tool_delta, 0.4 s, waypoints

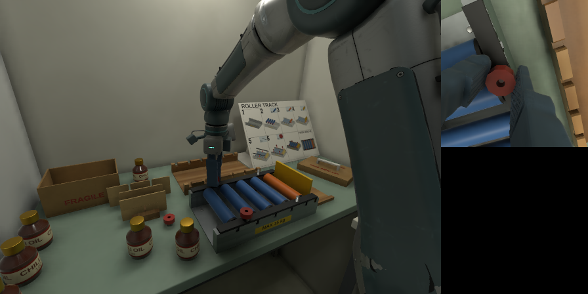R -8 305 546, 0 100 0, 17 0 99, 27. Base. Camera 377, 1 34 94, 100 -3 0

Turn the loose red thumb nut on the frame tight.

R494500500500500545491 B500500500
